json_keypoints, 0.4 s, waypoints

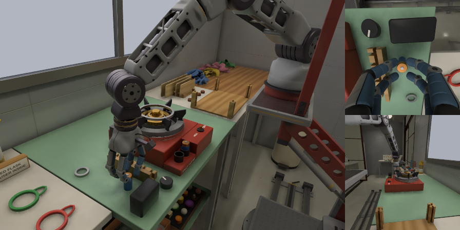R 530 625 57, 0 1 -100, 0 100 1, 17, tips 19 -16 146, 18 16 147, -18 16 147, -18 -17 146. Base. Camera 184 1004 486, 44 -79 -43, -86 -51 6
{"arm": {"points": [530.2, 624.1, 177.1, 530.1, 606.5, 56.9, 530.1, 643.2, 57.2], "thumb": [18.5, -16.4, 146.5], "index": [18.4, 16.3, 146.9], "middle": [-18.4, 16.2, 146.5], "ring": [-18.4, -16.7, 146.4]}, "base": [0.0, 0.0, 0.000]}

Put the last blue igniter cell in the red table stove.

{"arm": {"points": [530.4, 623.9, 164.2, 530.2, 605.9, 44.1, 530.2, 643.4, 44.3], "thumb": [18.4, -16.8, 146.7], "index": [18.4, 16.1, 146.9], "middle": [-18.4, 15.8, 146.9], "ring": [-18.4, -17.0, 146.5]}, "base": [0.0, -0.1, 0.000]}
